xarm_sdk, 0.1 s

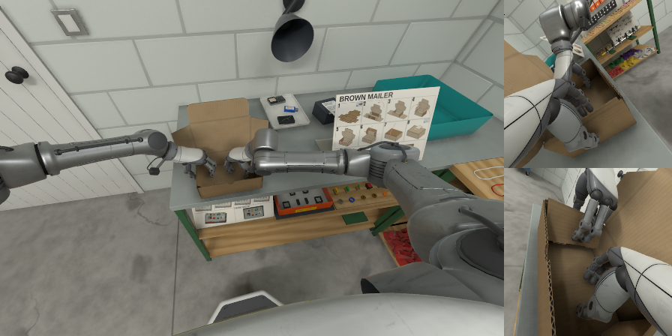R 622 -73 798, 1 -1 -100, 65 76 0, 45, tips 13 18 134, 25 80 134, 7 78 135, -11 45 65. L 616 62 831, 0 -13 -99, -2 99 -13, 41, tips 14 -21 135, 25 -79 135, 7 -79 135, -11 -43 71. Base. Head -13 51. Camera 125 -16 1443, 61 -14 -78, -23 -97 0
right.set_servo_cartesian([622.5, -72.7, 797.9, -179.9, 0.6, 139.2])
right.set_gripper_position(370)
right.move_thumb(13.2, 17.8, 133.6)
right.move_index(25.1, 80.1, 134.4)
right.move_middle(6.7, 78.3, 134.6)
right.move_ring(-11.1, 44.6, 64.8)
left.set_servo_cartesian([615.8, 61.9, 831.1, -172.4, -0.2, -178.7])
left.set_gripper_position(340)
left.move_thumb(13.7, -21.1, 134.5)
left.move_index(25.4, -78.6, 135.2)
left.move_middle(6.9, -78.9, 135.4)
left.move_ring(-10.6, -43.2, 71.1)
base.move(0.0, 0.0, 0.0)
head.move(-13.1, 51.0)

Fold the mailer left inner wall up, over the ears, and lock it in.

right.set_servo_cartesian([620.9, -75.6, 781.3, -179.9, 0.4, 139.2])
right.set_gripper_position(245)
right.move_thumb(13.2, 23.7, 133.6)
right.move_index(25.1, 79.0, 134.6)
right.move_middle(6.7, 79.0, 135.1)
right.move_ring(-11.1, 44.6, 64.9)
left.set_servo_cartesian([617.0, 62.3, 828.8, -172.3, -0.3, -178.7])
left.set_gripper_position(218)
left.move_thumb(14.2, -23.7, 133.5)
left.move_index(25.4, -74.6, 135.2)
left.move_middle(6.9, -77.9, 135.3)
left.move_ring(-10.6, -43.0, 71.6)
